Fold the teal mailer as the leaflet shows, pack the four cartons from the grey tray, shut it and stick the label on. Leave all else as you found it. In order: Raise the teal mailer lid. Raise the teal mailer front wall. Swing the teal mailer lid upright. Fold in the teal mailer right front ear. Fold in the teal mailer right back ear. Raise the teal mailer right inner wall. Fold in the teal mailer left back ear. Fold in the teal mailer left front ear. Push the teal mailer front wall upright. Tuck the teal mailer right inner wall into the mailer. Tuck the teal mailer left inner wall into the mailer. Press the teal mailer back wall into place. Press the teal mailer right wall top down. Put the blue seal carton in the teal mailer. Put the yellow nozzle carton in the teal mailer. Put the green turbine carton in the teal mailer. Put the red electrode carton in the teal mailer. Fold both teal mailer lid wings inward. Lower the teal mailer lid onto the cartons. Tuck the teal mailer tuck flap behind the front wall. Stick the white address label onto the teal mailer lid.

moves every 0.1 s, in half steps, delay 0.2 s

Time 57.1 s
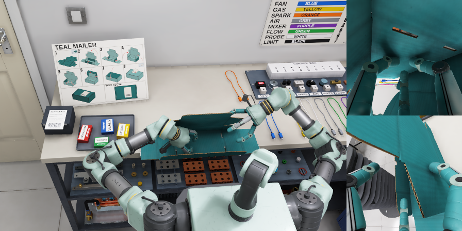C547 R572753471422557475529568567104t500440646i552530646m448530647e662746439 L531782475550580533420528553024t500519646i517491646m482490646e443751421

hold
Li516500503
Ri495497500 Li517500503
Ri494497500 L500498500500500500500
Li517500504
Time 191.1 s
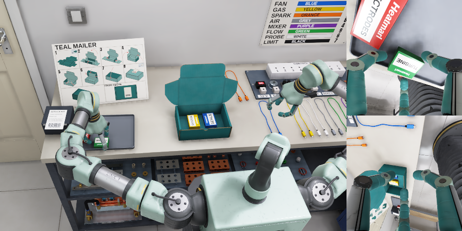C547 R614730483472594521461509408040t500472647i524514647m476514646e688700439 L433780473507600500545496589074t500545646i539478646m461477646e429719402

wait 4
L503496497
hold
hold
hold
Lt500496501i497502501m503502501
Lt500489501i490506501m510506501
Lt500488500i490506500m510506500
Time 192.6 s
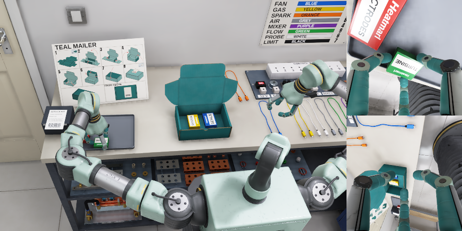C547 R614730483472594521461509408040t500472647i524514647m476514646e688700439 L433780473507600500545496589055t500535647i530483647m469481647e429719402

Lt500489497i488507496
Lm513509495
Li491506497m512510496
hold
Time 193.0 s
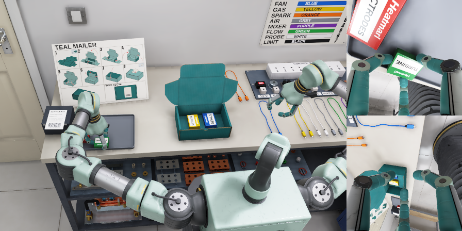C547 R614730483472594521461509408040t500472647i524514647m476514646e688700439 L433781473507600500545496589052t500535646i528483646m470481646e429719402

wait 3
L501490499
L501460499
L504422499
L514394500500494500500m511511496
L533386504499484501500
L574406513499462501500
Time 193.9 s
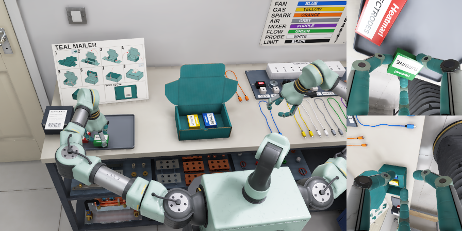C547 R614730483472594521461509408040t500472647i524514647m476514646e688700439 L434774473507600501544496590052t500535646i528484646m470482646e429717402

L613434522497442503500
L645462527497426503500
L657478528497418503500
L663484528499414501500t500489497i492506498
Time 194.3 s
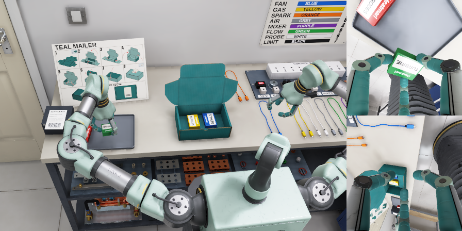C547 R614730483472594521461509408040t500472647i524514647m476514646e688700439 L446759476506600501523497597052t500535646i528484645m470482646e431710405

L663486528500412500500
L663488528500412500500
L663488531503412500500
L664488530503412500500
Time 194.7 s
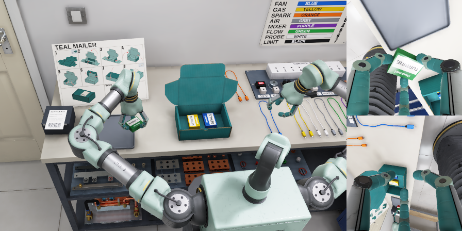C547 R614730483472594521461509408040t500472647i524514647m476514646e688700439 L473757481504600503475498597052t500535646i528484646m470482646e437710416

L664488530503414500500
L664488530501416499500
L664490532503420497500i493507497m511511496
L663492540503432497500
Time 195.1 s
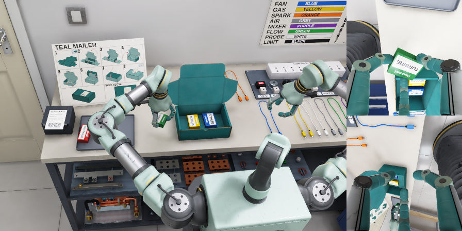C547 R615730483472594521461509408040t500472647i524514647m476514646e688700439 L500755487501600505432497573052t500535646i528484646m470482646e450711432

L662496547503448497500
L660502554501468499500
L658508559
L648518564
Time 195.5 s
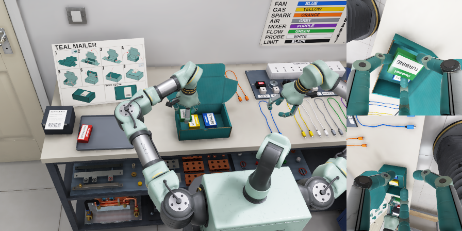C547 R615730483472594521461509408040t500472647i524514647m476514646e688700439 L527754494499600506410497543052t500535646i528484646m470483646e471711446

L628528564
L585524547
L541514524
L510502507
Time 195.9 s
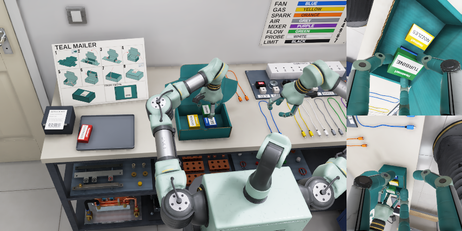C547 R615730483472594521461509408040t500472647i524514647m476514646e688700439 L552758505499600506408497539052t500535646i528484646m470483646e497711456

hold
hold
Lt500488496i494505498m510512496
hold
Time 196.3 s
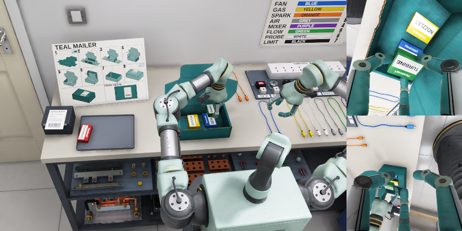C547 R615730483472594521461509408040t500472647i524514647m476514646e688700439 L555759507499600506408497539052t500535646i528484646m470483646e503712457

hold
hold
hold
L496524504
L497550511
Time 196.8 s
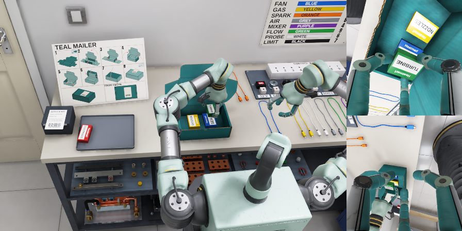C547 R615730483472594521461509408040t500472647i524514647m476514646e688700439 L555759507499600507408497539052t500535646i528484646m470483646e503712457

L497572511
L499574507
L499564501
L499548499
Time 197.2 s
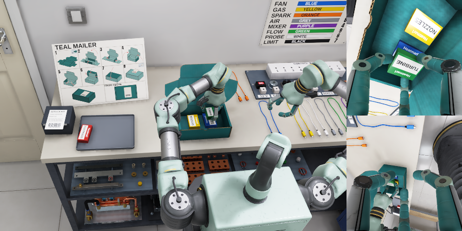C547 R615730483472594521461509408040t500472647i524514647m476514646e688700439 L555768509499600506408497539052t500535646i528484646m470483646e504717457

L499528496
hold
hold
hold
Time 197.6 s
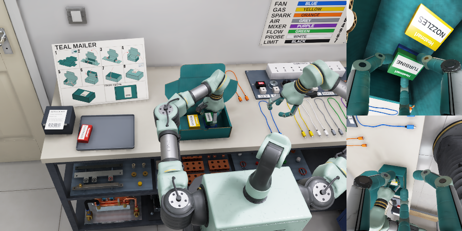C547 R615730483472594521461509408040t500472647i524514647m476514646e688700439 L555776509499600507408497539052t500535646i528484646m470483646e504723458

Li495506498
hold
Lt500494498i498503499m505506498
Lt500499500i500499500m500500501
Lt500501500i501499500m499499500
Lt500502500i502498500m498499500
Lt500504500i503498500m497499499
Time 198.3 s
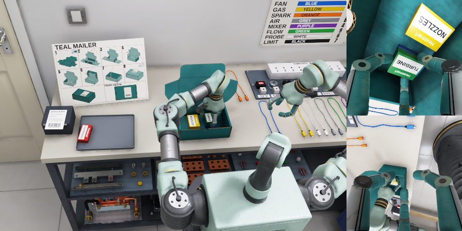C547 R615730483472594521461509408040t500472647i524514647m476514646e688700439 L555776509499600507408497539054t500537646i529484646m469482647e503724458

Lt500506500i507496500m495498500
Lt500504500
Lm497498500
hold
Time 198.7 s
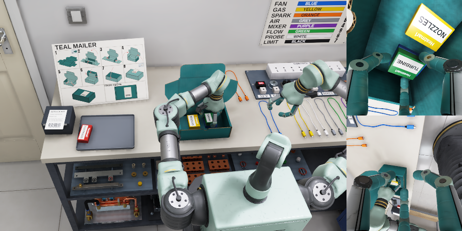C547 R615730483472594521461509408040t500472647i524514647m476514646e688700439 L555776509499600507408497539064t500542646i533481646m465481646e503723458

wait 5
L499478496
L499442493
L493408487
L484388479
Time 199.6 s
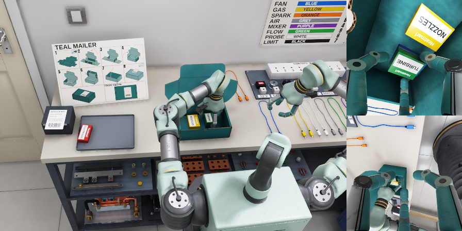C547 R615730483472594521461509408040t500472647i524514647m476514646e688700439 L555775509499600507408497539068t500542646i536479646m463479646e503723458

L450398465e449444486
L402424449
L357454438
L332474431
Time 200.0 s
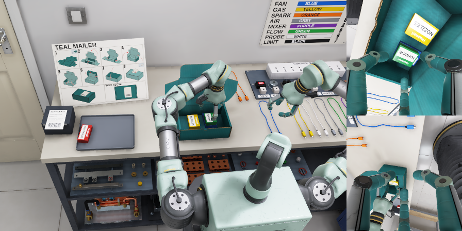C547 R615730483472593521461509408040t500472647i524514647m476514646e688700439 L553760506499600507408497539068t500542646i536479646m463479646e500713456

L323486432
L320494441500504500500
L319500454499506501500
L316508465499508501500
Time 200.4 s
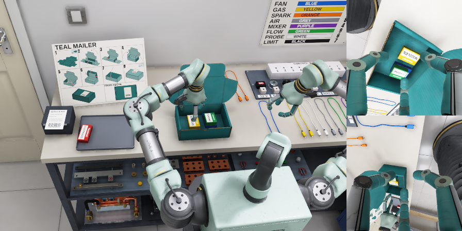C547 R614730483472594521462509408040t500472647i524514647m476514646e688700439 L528754496500600507408497539068t500542646i536479646m463479646e474710448

L313514473499508501500
L312516475499508499500
L312516478500508500500
L313516476500508500500
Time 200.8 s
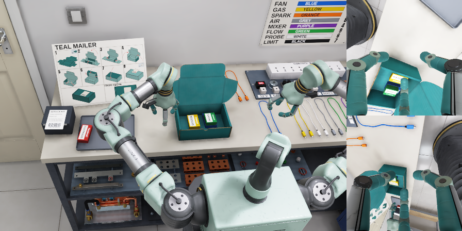C547 R615730483472593521461509408040t500472647i524514647m476514646e688700439 L497755490500600507410497543068t500542646i536479646m463479646e452711434

L315516478499508501500
L315518478499508501500
L315518478500508503500
L315516478501508501500
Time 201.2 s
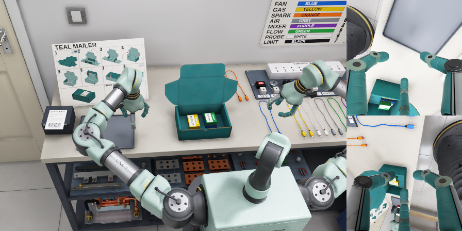C547 R615730483472594521461509408040t500472647i524514647m476514646e688700439 L466758487501600507412497547068t500542646i536479646m463479646e439712419

L315516478501508501500
L315516478501508501500
L347512479501508501500
L405506485
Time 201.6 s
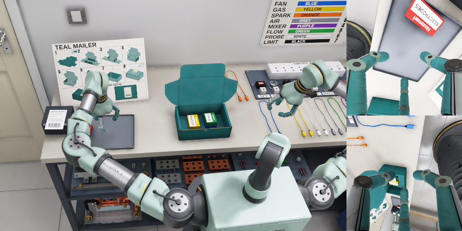C547 R614730483472594521461509408040t500472647i524514647m476514646e688700439 L435761484501600507414498551068t500542646i536479646m463479646e433713410

hold
L493498499
hold
hold
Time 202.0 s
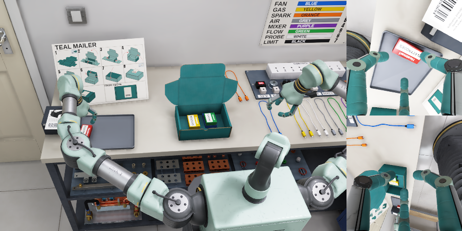C547 R614730483472594521461509408040t500472647i524514647m476514646e688700439 L414763481502600507416498554068t500543646i536479646m463479646e433713409

L501524499499500507500t500499500i499500500m501500500
L500552500500502511500i500500501
L500574500500502514500
L501578499502502513500
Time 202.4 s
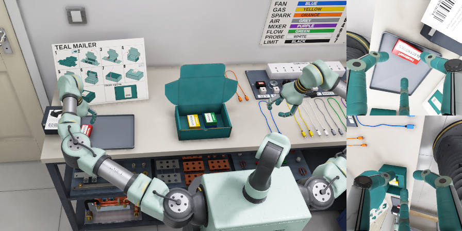C547 R614730483472594521461509408040t500472647i524514647m476514646e688700439 L414764481500600507416496554068t500542646i536479646m463479646e433714409

L501568499501500507500
L503554497
L501532499
hold
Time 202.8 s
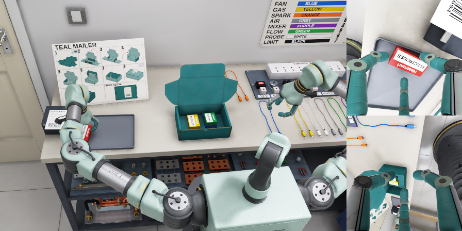C547 R614730483472594521461509408040t500472647i524514647m476514646e688700439 L414777482493600507417490555068t500542646i536479647m464479646e432720408

hold
L503498497
hold
hold
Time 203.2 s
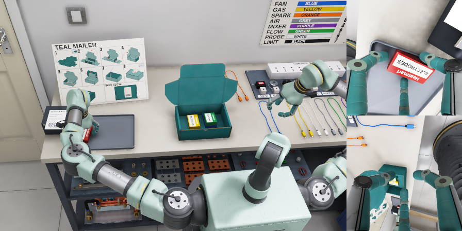C547 R614730483472594521461509408040t500472647i524514647m476514646e688700439 L414781482493600507417490554068t500542646i536479647m464479646e431722408

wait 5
Lt500492500i492504500m507504500
Lt500488500i489506500m510506500
Lt500488500i489506500m510506500
Lt500503500i494504500m510506500
Lt500498499i497502499m502501499
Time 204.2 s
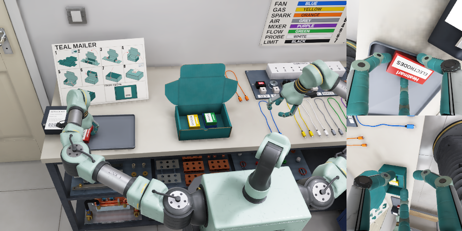C547 R614730483472594521461509408040t500472647i524514647m476514646e688700439 L414781482493599507417490555052t500534647i529483647m470483647e431722408

Lt500493497i492505496m507504497
L501498499t500485496i488507495m510506495
Lt500486496i488507495m513508495
hold
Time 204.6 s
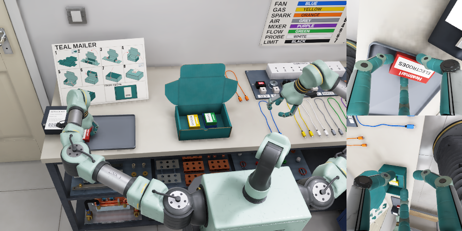C547 R614730483472594521461509408040t500472647i524514647m476514646e688700439 L414781482493599507417490554048t500534646i526485646m472484646e431722408

Lm513509495
hold
Lm512509495
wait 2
L503476497
L503442497
L507406499i491508496m512510495
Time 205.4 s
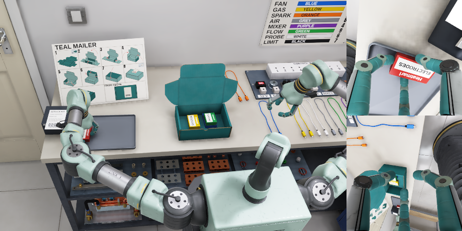C547 R614730483472594521461509408040t500472647i524514647m476514646e688700439 L414781482493599507417490554047t500533646i525485646m472484646e431722408

L518388498
L551394502500498500500i491504497m513511495
L596420505500496500500
L633448507500494500500
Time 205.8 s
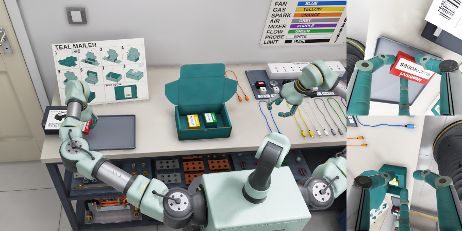C547 R614730483472594521461509408040t500472647i524514647m476514646e688700439 L416767482493599508417490554045t500532646i524488645m472483646e432717408

L657470508499492501500
L666482508500492500500
L670488510500492500500
L670490507499492499500i491503498m512512495e537506562
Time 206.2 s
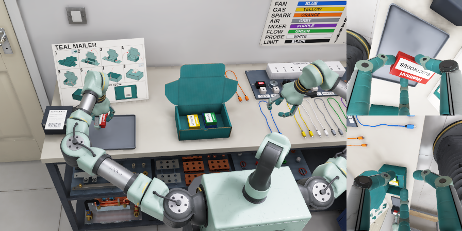C547 R614730483472594521461509408040t500472647i524514647m476514646e688700439 L437759483492599507415490551045t500532646i524487645m472484646e433712409

L670488507499492499500e546504570
L670488507500492497500
L668488508501492499500
L670488510501492499500
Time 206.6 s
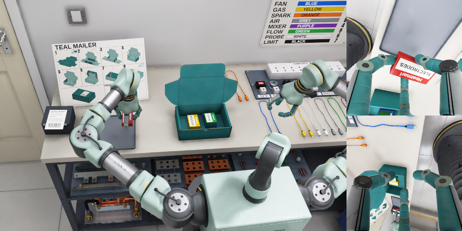C547 R614730483472594521461509408040t500472647i524514647m476514646e688700439 L466757485492599507413490547045t500532646i523486646m471484646e438712418

L670488510500492500500
L670490510499492499500
L668490511499492499500
L666492520
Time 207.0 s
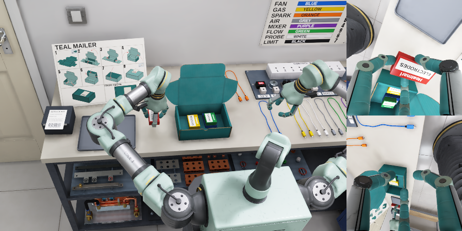C547 R615730483472594521461509408040t500472647i524514647m476514646e688700439 L494756487491599507410489543045t500532646i523486646m471484646e449711431

L662496532501494499500i493503498
L648510552
L628526575
L594532573
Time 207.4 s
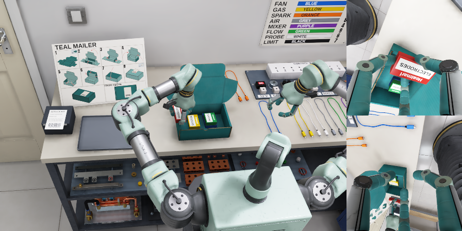C547 R615730483472594521461509408040t500472647i524514647m476514646e688700439 L522755491491599506409490540045t500532646i523486646m471484646e468710445

L553522549
hold
hold
L497498497t499489497i494502498
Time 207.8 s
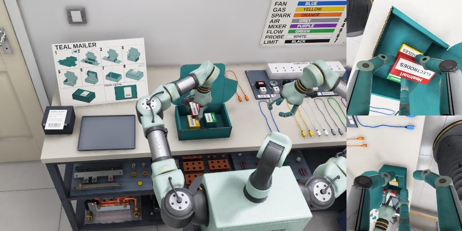C547 R615730484472594521461509408040t500472647i524514647m476514646e688700439 L537760502491599505408490539045t500532646i523486646m471484646e488711454

hold
hold
hold
hold
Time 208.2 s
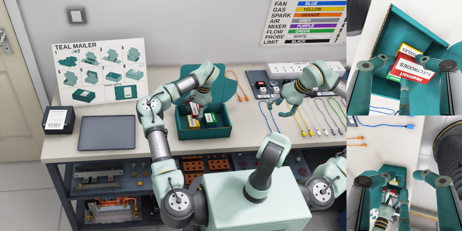C547 R615730483472594521462509408040t500472647i524514647m476514646e688700439 L537760502492599506408490539045t500532646i523486646m471484646e488712454

hold
L496496499
hold
hold
hold
